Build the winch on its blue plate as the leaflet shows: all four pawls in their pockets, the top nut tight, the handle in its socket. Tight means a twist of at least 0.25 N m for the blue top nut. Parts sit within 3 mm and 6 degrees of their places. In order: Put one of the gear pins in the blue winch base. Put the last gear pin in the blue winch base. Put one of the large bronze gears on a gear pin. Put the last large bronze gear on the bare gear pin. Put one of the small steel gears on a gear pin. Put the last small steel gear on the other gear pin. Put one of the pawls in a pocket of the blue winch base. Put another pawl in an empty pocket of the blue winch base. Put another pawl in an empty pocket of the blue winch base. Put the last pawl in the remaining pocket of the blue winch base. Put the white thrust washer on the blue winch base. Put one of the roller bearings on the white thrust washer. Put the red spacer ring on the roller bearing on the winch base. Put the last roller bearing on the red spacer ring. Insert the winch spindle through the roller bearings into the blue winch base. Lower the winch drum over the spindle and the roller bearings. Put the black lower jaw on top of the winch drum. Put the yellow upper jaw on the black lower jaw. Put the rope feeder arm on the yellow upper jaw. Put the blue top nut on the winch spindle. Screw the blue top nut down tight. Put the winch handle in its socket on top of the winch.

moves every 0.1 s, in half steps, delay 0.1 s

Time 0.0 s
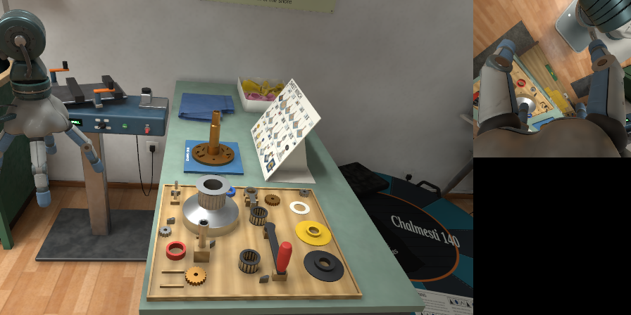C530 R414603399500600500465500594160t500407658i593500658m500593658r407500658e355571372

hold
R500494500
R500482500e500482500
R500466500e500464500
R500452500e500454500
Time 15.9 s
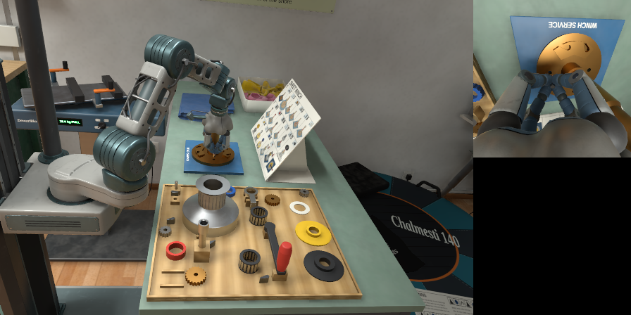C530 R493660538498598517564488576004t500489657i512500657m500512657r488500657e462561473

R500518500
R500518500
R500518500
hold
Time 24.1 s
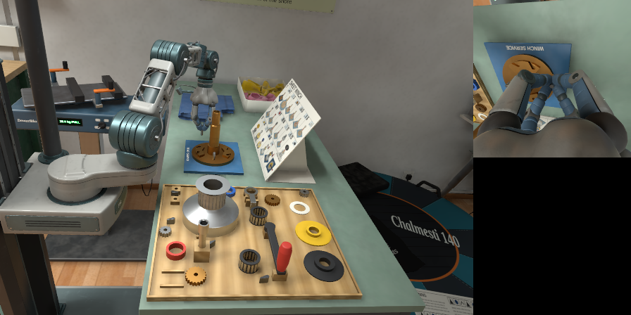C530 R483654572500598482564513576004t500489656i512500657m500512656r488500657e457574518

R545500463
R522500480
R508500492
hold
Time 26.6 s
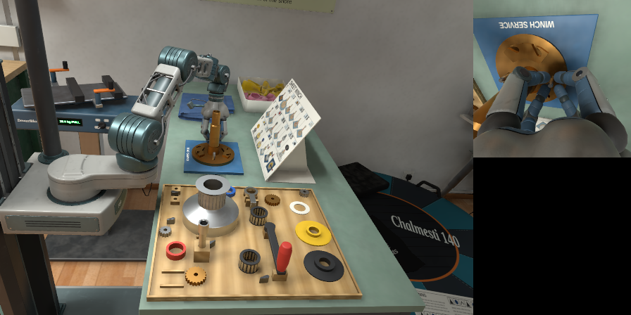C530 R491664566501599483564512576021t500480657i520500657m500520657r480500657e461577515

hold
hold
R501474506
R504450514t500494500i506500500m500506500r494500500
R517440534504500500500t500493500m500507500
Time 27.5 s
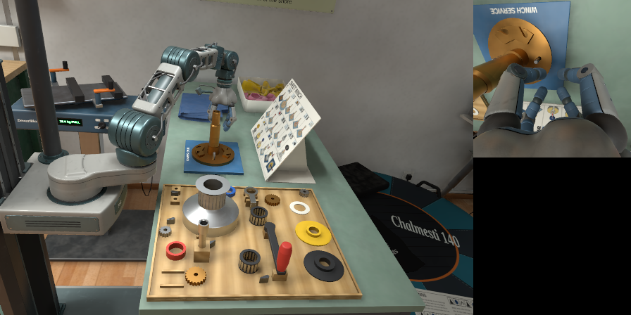C530 R500653579500600492564506577042t500469658i530500658m500530657r470500658e464581523

R568492485513500501500i506500500m500506500
R569482443509500500500r495500500
R566476416507500501500e540478417
R557472401e530468410
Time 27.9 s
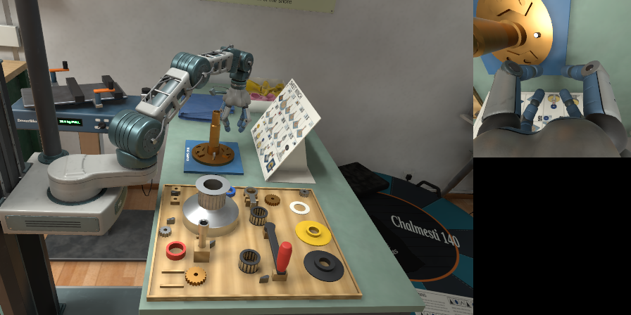C530 R512650573500600498564502577053t500464658i536500658m500536657r464500658e470581517

R550470395504500500500e526470410
R544472397e518468416
R544472396
R541474395
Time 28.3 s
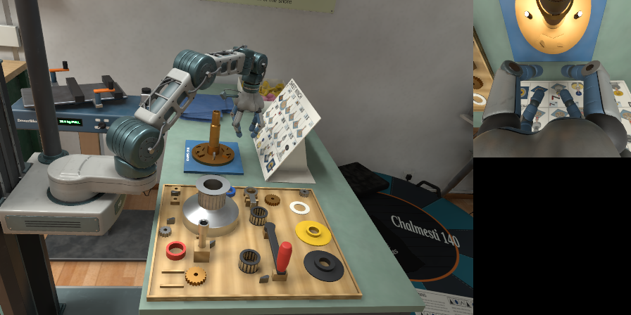C530 R523644549501600501564499577054t500464658i536500658m500536657r463500658e476573494

R540476393
R539482391
R541490390
R541502390
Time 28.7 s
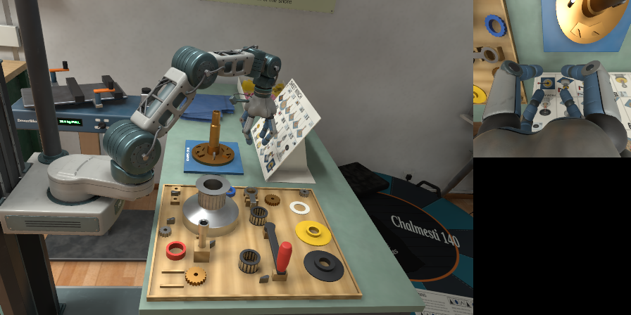C530 R531640527500600501564499577054t500464658i536500658m500536657r463500658e477568479

R540512393
R537526396
R536538399
R533556407e518516451
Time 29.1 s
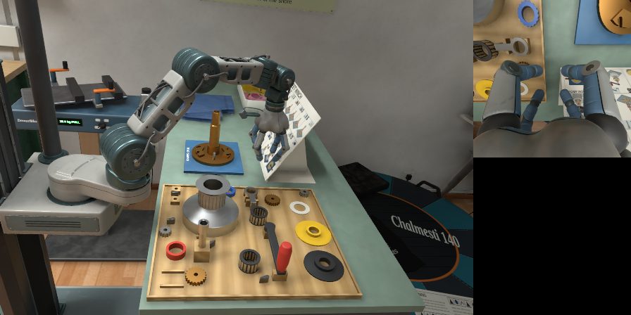C530 R538644507500600500564500577054t500463658i536500658m500536657r463500658e478567469

R530570415
R524578430
R518576446
R513564464
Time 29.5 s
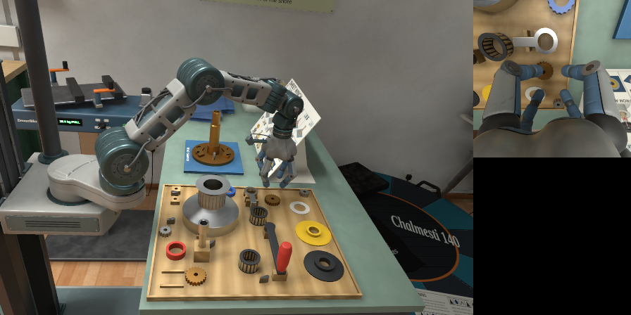C530 R544660490500600500564500577054t500463658i536500658m500536657r463500658e483572459

R507546475
R503524488
hold
hold
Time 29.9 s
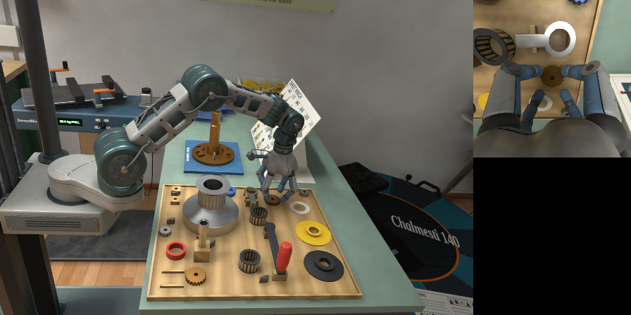C530 R545666486500600500564500577054t500463658i536500658m500536657r463500658e485574458

hold
R498512501
R498522501
R498524501
R500518500
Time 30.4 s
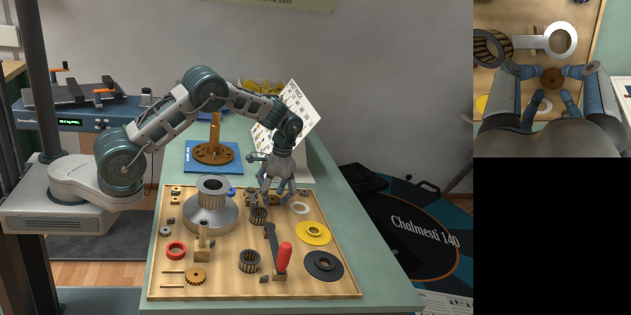C530 R545669486500600500564500577054t500463658i536500658m500536657r463500658e485574459

R500510500
R500504500
hold
Rt500506500i494500500m500495500r505500500
hold
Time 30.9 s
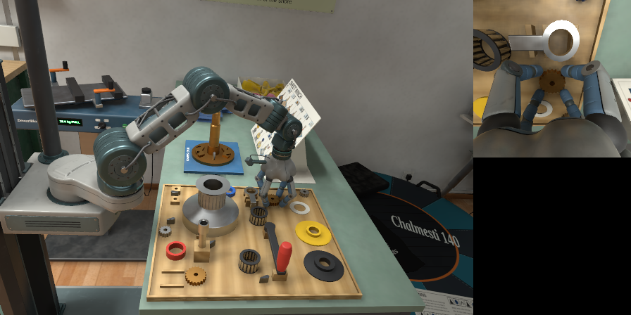C530 R545671486500600500564500577052t500464658i535500658m500536657r464500658e486575459

Rm500495500r505500500
Rt500501500i499500500m500500499r506500500
Rt500505498i492500497m500493498r507500498
Rt500510496i485500494m500486495r513500495
Rt500514494i479500491m500480492r519500491
Rt500513495m500481493
Rr518500492
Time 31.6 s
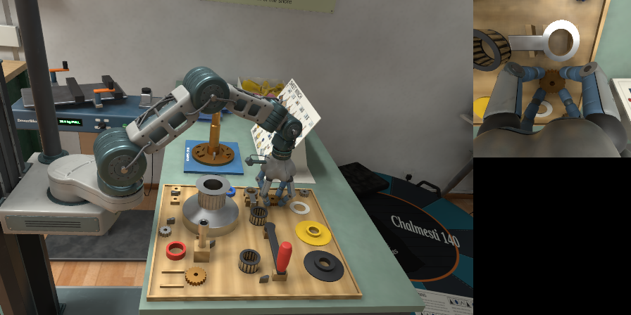C530 R545671486500600500564500577044t500469657i532500657m500532657r469500657e486575459

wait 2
R499478503
R498454510
R495434524
R491424539
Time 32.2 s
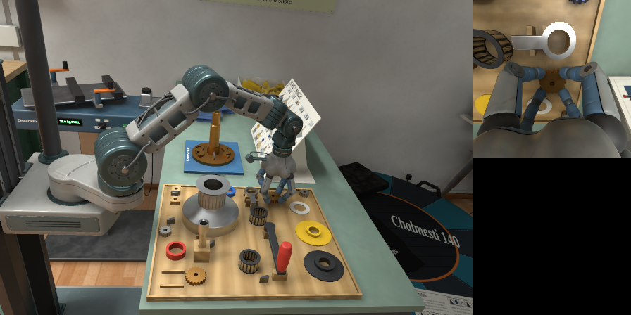C530 R545665488500600500564500577044t500469657i532500657m500532657r469500657e484572459

R487418556
R482416569
R480418579
R478426584
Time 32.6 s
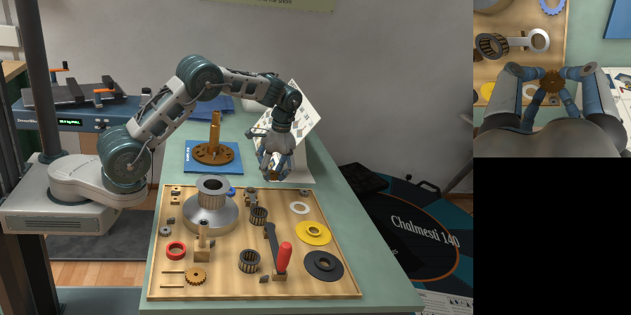C530 R542651498500600500564499577044t500469657i532500657m500532657r469500657e481568464

R474438590e493502549
R468454597
R462470602
R461484605
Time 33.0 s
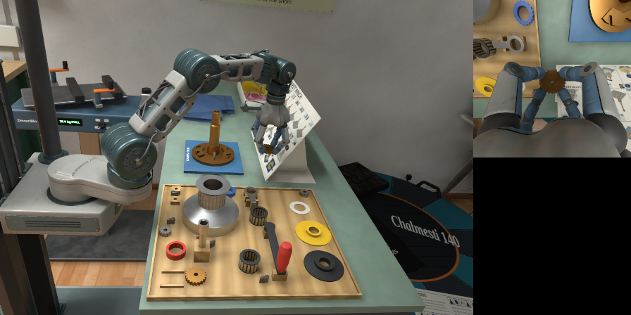C530 R537638516500600500564500577044t500469657i532500657m500532657r469500657e479568474

R459496605
R456504604
R456514604
R456518603
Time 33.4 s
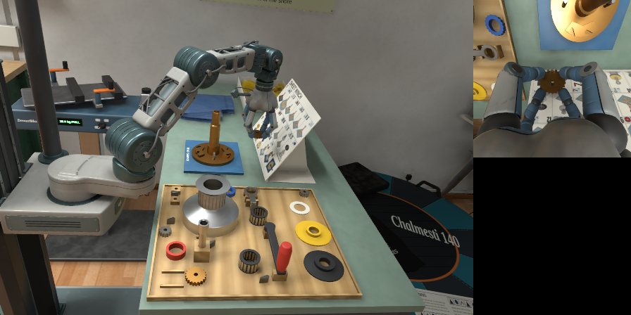C530 R529636538500600500564500577044t500469657i532500657m500532657r469500657e477570488

R455526601
R454528599500500500500
R450532599e487538574
R446534596
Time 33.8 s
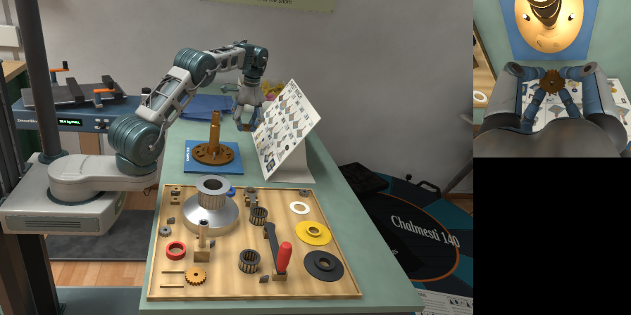C530 R518642562500600500564501577044t500469657i532500657m500532657r469500657e474577507

R439538586497500499500
R432538574493500499500
R426536539488498499500t500512496m501482493
R425530503488498497500m501482493
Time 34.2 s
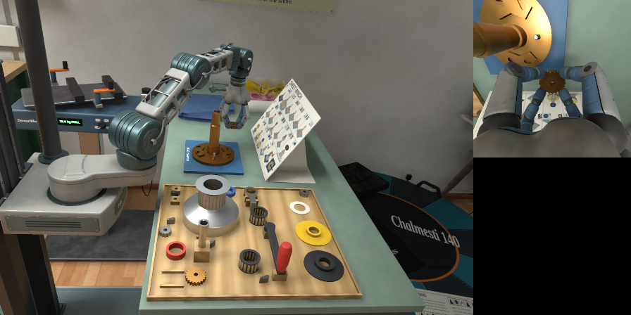C530 R505650579500600496564503577044t500469657i532500657m500532657r469500657e467582521

R435520461486500498500m501482493
R448510437486500498500m501482492
R464504439487500499500m501482492
R476500451491500500500m501482492
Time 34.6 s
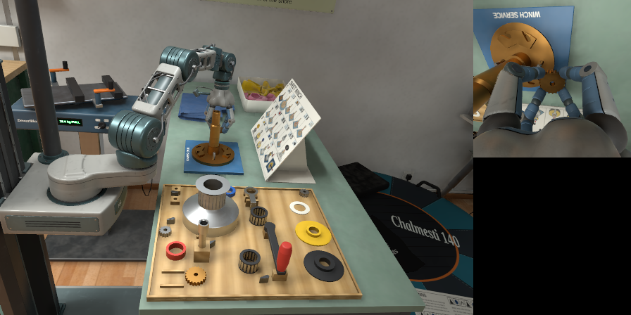C530 R493654571502599486564510576044t500469657i532500657m500532657r469500657e460576516

R489500474m501482493
Rm501482493
R499498498498500501500m502482493
Rm502482493
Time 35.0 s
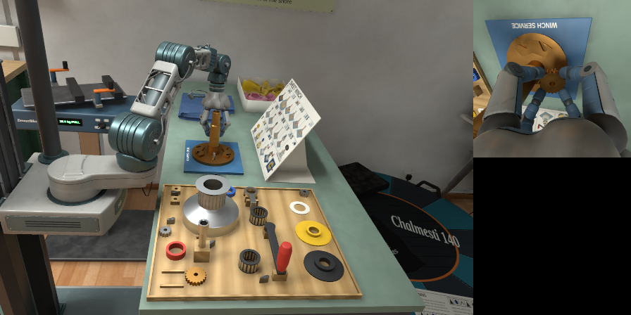C530 R491654566502599484564511576044t500469657i532500657m500532657r469500657e459574514

Rm502482493
Rm502482493
R500506500m502482493
R498518501m502482493
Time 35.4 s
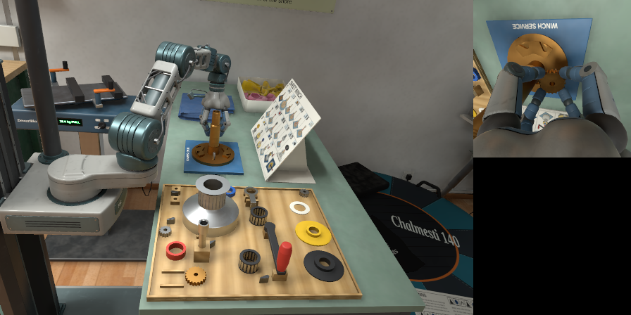C530 R491655566502599483564512576044t500469657i532500657m500532657r469500657e459574515

R498526501m502482493
R498524501m502482493
R500520500m502482493
R499522498m502482493
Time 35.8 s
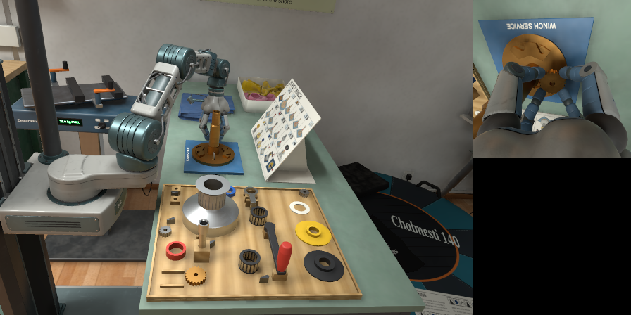C530 R490660566502598483564512576044t500469657i532500657m500532657r469500657e460576515

R499528498m502482493
R500528500m502482493
R500522500m502482493
Rm502482493
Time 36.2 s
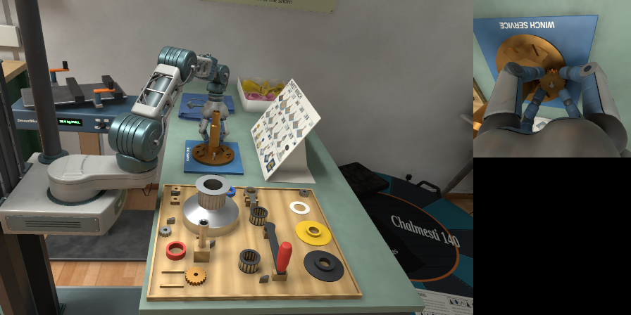C530 R490665566502598483564512576044t500469657i531500657m500532657r469500657e461578516

Rm502482493
Rm502482493
R500500500m502482493
Rt500509497i485500495m502486495r514500495
Rt500503499i495500499m501495499r505500499
Rt500499500i501500500m500501500r499500500
Rt500497500i503500500m500503500r497500500
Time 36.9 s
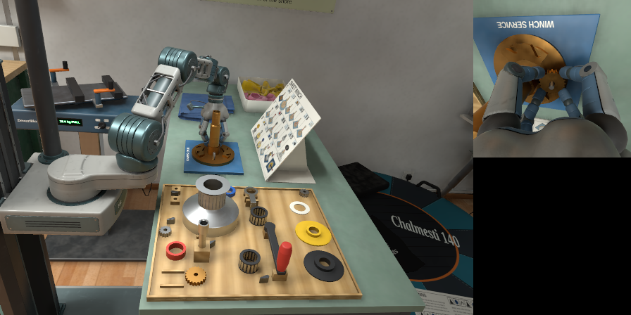C530 R490666566502599483564512576046t500468658i532500658m500533657r468500658e461578515

Rt500497500m500503500
hold
Rm500501500r499500500
Rt500499500i501500500r499500500
Ri501500500r499500500
hold
Rm500501500
hold
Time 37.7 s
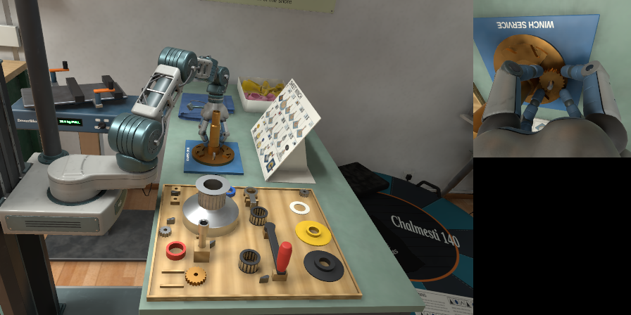C530 R490666566502598483564512576052t500464658i536500658m500536657r465500658e461578516

hold
R500474504
R498448510t500499500i501500500r499500500
R490424517
R479414522500502500500
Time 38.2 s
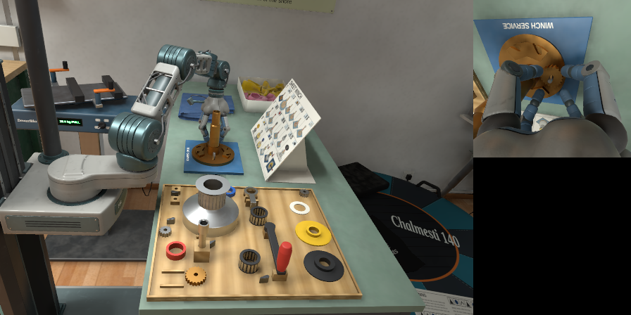C530 R490659567502599483564512576053t500464658i536500658m500536657r464500658e460576516

R459412531502502499500
R439418536504502500500
R431436532504504500500
R435454520504504500500
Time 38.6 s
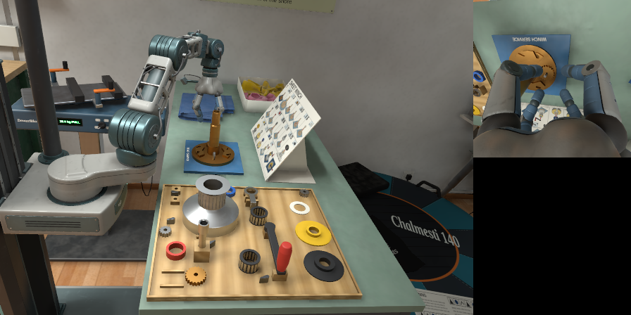C530 R481641574501599486565510575054t500463658i536500658m500536657r464500658e453570518

R443468484504504500500e485492461
R453474442504506500500e497498418
R467478405504506500500e499500389
R475482389504506500500
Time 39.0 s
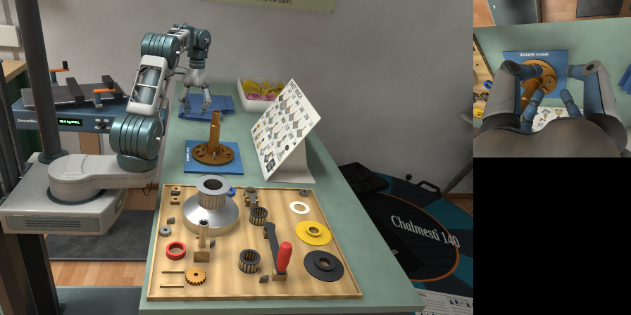C530 R470635568501599489568507573054t500463658i536500658m500536657r464500658e449568511

R481488384503506501500
R487490381503506501500
R491494381501506502500
R491494381501506502500
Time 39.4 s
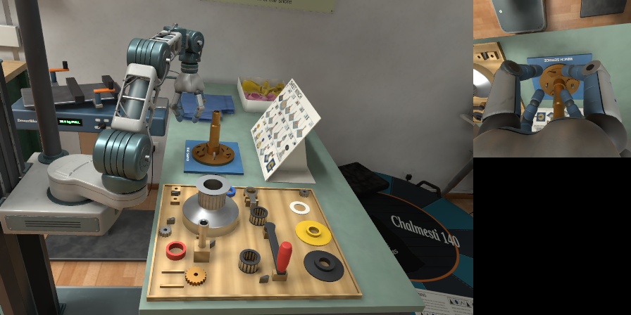C530 R466632542502600492571504570054t500463658i536500658m500536657r464500658e445566479

R493496381501506502500
R496496382501504502500e460468389
R496496382501504502500e468452392
R499496383501506502500e473446394
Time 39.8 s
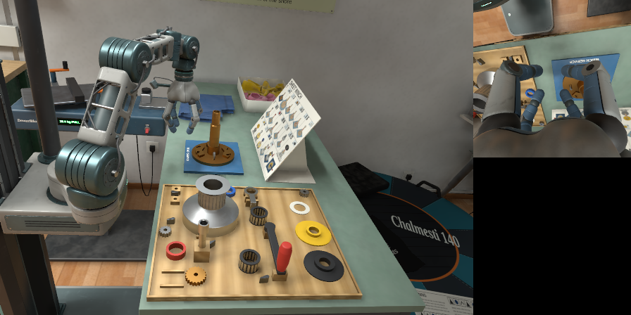C530 R465632521502600493573503568054t500463658i536500658m500536657r464500658e438562461

R500498382501506502500e475452398
R500498382501506502500e474458402
R500498382501506502500e471466405
R503498383e465476411
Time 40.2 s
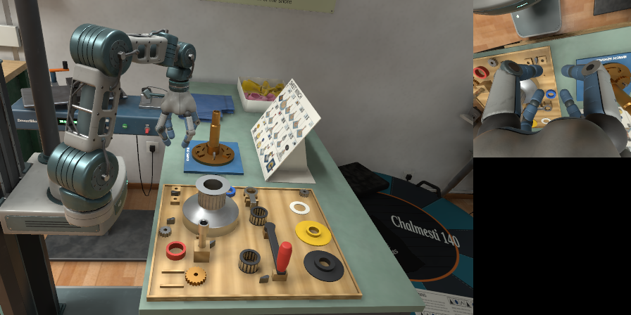C530 R464631493501600495576502565054t500463658i536500658m500536657r464500658e430550434

R503500383501504502500
R503502383500506500500
R503502383500506500500
R505502382498506501500
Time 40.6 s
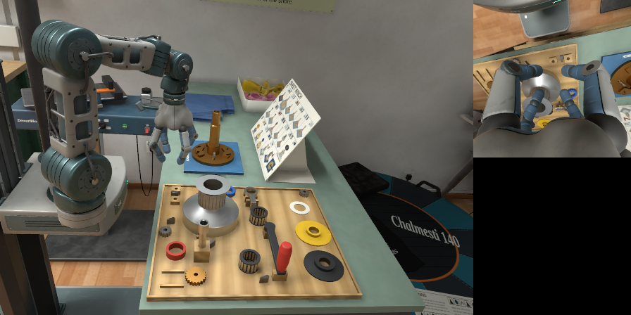C530 R465632472501600497578501563054t500463658i536500658m500536657r464500658e422549422

R507504383498506501500
R508506385500506500500
R510508384500506500500
R512512383500506500500
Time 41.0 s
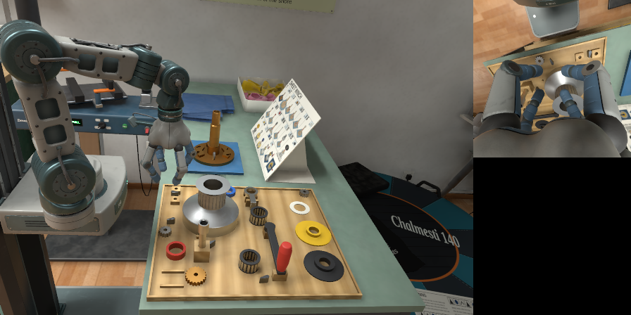C530 R466633448500600498580501559054t500463658i536500658m500536657r464500658e408549412

R513516385500506500500
R515518386500506500500
R521524388498506501500
R528530389500508500500
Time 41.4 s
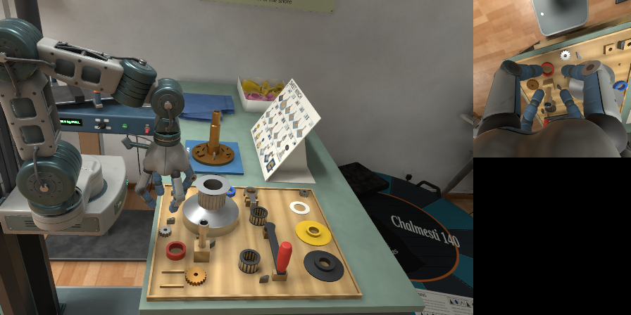C530 R469637421500600499583501556054t500463658i536500658m500536657r464500658e401549414

R535540395499508498500
R541550403499508498500
R552566425499508498500
R563576448499510498500e592520477
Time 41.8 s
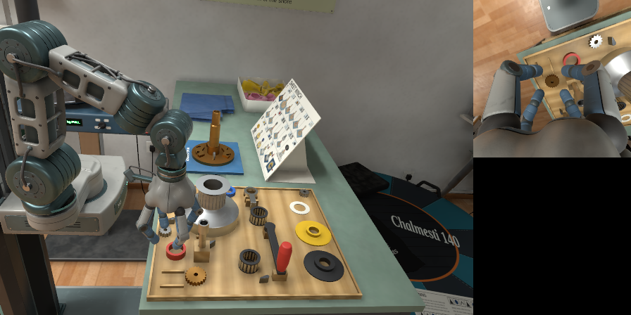C530 R476647402500600501586500551054t500463658i536500658m500536657r464500658e413549413

R565580478497508499500
R558576503497506499500
R547560518499504498500
R535542520
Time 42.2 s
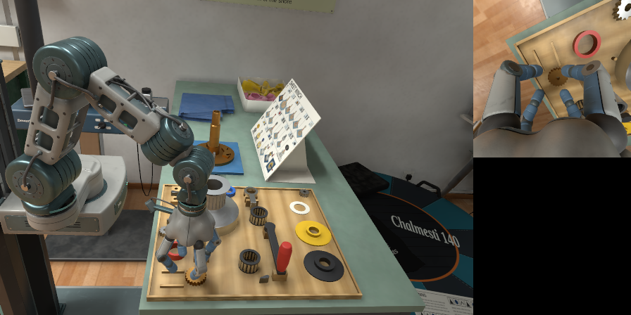C530 R487661400499600500588501547054t500463658i536500658m500536657r464500658e428553410

R516520512
R507508506
hold
R501500502
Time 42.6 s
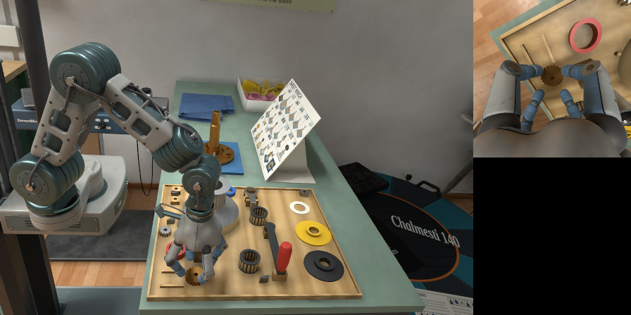C530 R490665402500600500588500547054t500463658i536500658m500536657r464500658e434555410

hold
hold
R502516499
R502530499
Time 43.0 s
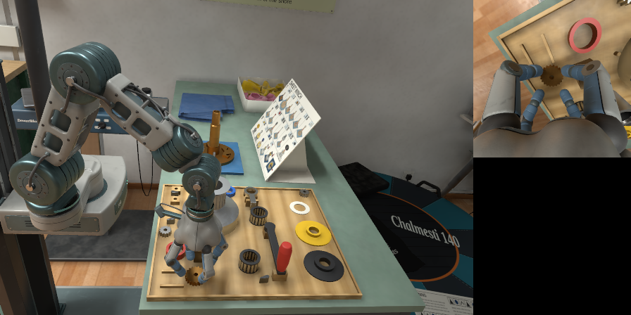C530 R490666402500600500588500547054t500463658i536500658m500536657r464500658e435555410

R503532501
R501524502
R500514500
hold
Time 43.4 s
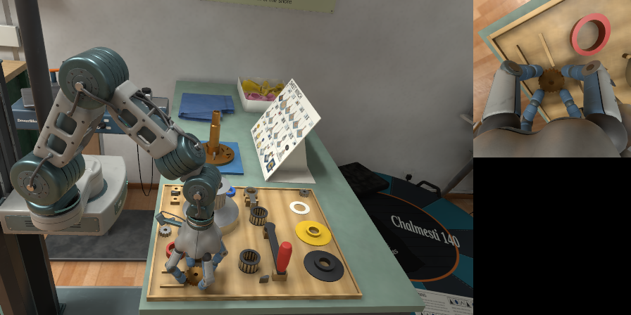C530 R490671402500600500588500547054t500463658i536500658m500536657r464500658e438557410

R500500500
Rt500505500i495500500m500496500r505500500
hold
Rt500505500i495500500m500496500r505500500
Rt500499500i499500500m500496500r500500499
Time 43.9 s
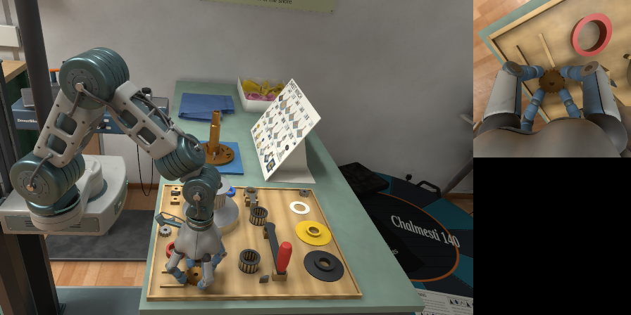C530 R490671402500600500588500547048t500466658i534500658m500533657r466500658e438557410

Rt500504499i494500498m500496499r506500498
Rt500509497i487500495m500489496r513500495
Rt500514495i481500492m500483493r519500493
Ri481500492m500482493r519500493
hold
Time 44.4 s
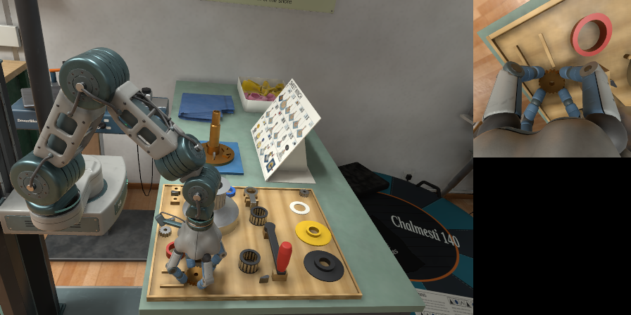C530 R490671402500600500588500547045t500468657i532500657m500532657r468500657e438557410

hold
R500478500
R501452502
R502422504500498500500
R501404506500496500500
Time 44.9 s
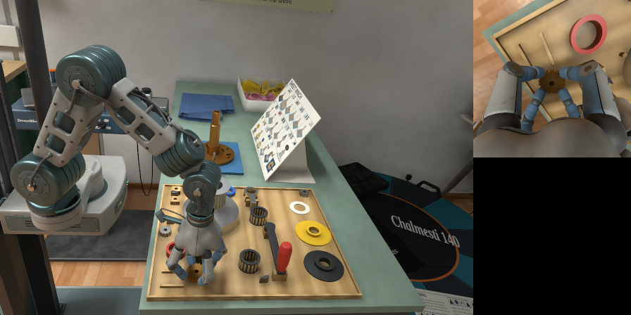C530 R490665402500600500588500547045t500468657i532500657m500531657r468500657e433554411

R501392508500494500500
R502390514501492502500
R504402538501490502500
R503418566501490502500
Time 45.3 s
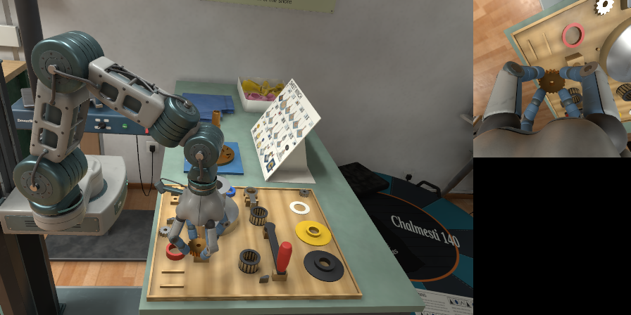C530 R491643404500600500586499551045t500468657i532500657m500531657r468500657e423550413

R503438591503490501500
R502456604503490501500
R503474610503490501500
R502484613503492503500
